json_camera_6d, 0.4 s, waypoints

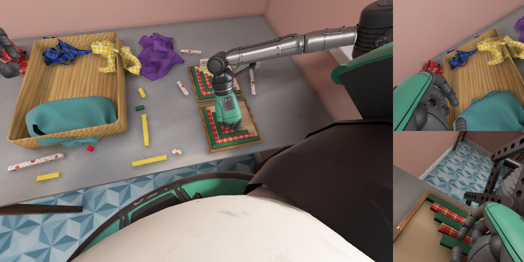R 130 -29 597, 16 37 92, 21 89 -40, 4, tips 18 33 106, 18 59 108, 7 45 62, -10 42 56, -22 42 50. L -347 -126 320, -3 43 90, 47 80 -37, 9, tips 18 -30 107, 18 -64 108, 6 -43 74, -10 -40 66, -22 -39 59. Base. Head -27 61. Camera 548, 3 -43 -90
{"right": {"position": [0.130, -0.029, 0.597], "rotation": [0.965, -0.255, -0.063, 0.211, 0.893, -0.398], "gripper": 0.004, "thumb": [0.018, 0.033, 0.106], "index": [0.018, 0.059, 0.108], "middle": [0.007, 0.045, 0.062], "ring": [-0.010, 0.042, 0.056], "little": [-0.022, 0.042, 0.050]}, "left": {"position": [-0.347, -0.126, 0.320], "rotation": [0.883, -0.409, 0.230, 0.468, 0.803, -0.369], "gripper": 0.009, "thumb": [0.018, -0.030, 0.107], "index": [0.018, -0.064, 0.108], "middle": [0.006, -0.043, 0.074], "ring": [-0.010, -0.040, 0.066], "little": [-0.022, -0.039, 0.059]}, "base": [0.000, 0.000, 0.000], "head": [-0.478, 1.058]}

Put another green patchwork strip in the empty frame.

{"right": {"position": [0.128, -0.021, 0.607], "rotation": [0.968, -0.237, -0.081, 0.186, 0.896, -0.402], "gripper": 0.000, "thumb": [0.019, 0.039, 0.103], "index": [0.019, 0.053, 0.105], "middle": [0.007, 0.044, 0.063], "ring": [-0.010, 0.042, 0.057], "little": [-0.021, 0.041, 0.051]}, "left": {"position": [-0.346, -0.126, 0.320], "rotation": [0.883, -0.409, 0.230, 0.468, 0.803, -0.368], "gripper": 0.009, "thumb": [0.018, -0.029, 0.107], "index": [0.018, -0.064, 0.108], "middle": [0.006, -0.043, 0.074], "ring": [-0.010, -0.040, 0.066], "little": [-0.021, -0.039, 0.059]}, "base": [0.000, 0.000, 0.000], "head": [-0.478, 1.057]}
